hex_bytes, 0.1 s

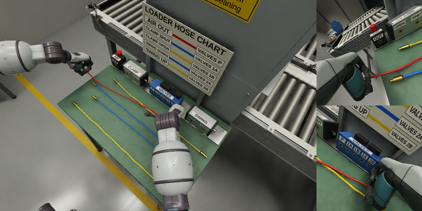R 127 871 421, 2 100 3, 56 -4 83, 8, tips 24 38 133, 26 78 135, 8 54 93. L -378 871 726, -2 100 -4, -49 -5 -87, 0, tips 24 -50 133, 28 -65 135, 8 -55 79. Base. Camera 1746, 5 86 51, 100 -6 0

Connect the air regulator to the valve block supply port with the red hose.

804804847800800800ED9800800800800800800800800800800800800800800800FFF800800800800800800800800800800800800
